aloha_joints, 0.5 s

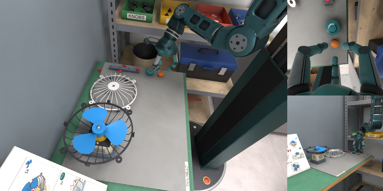R joints 55 -3 93 39 -96 82, 287 -178 63, 0 0 -100, -71 -71 0, 46, tips 0 -31 152, 27 15 152, -27 16 153. Torso joints 840. Base. Camera 418 427 578, -6 -63 -77, -100 0 8
[0.968, -0.056, 1.616, 0.689, -1.679, 1.423, 0.31, 0.000, -0.031, 0.152, 0.027, 0.015, 0.152, -0.027, 0.016, 0.153, 0.840, 0.000, 0.000, 0.000]

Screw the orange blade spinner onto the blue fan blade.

[0.962, -0.044, 1.524, 0.686, -1.612, 1.376, 0.24, 0.000, -0.028, 0.152, 0.024, 0.014, 0.152, -0.022, 0.013, 0.152, 0.840, 0.000, 0.000, 0.000]
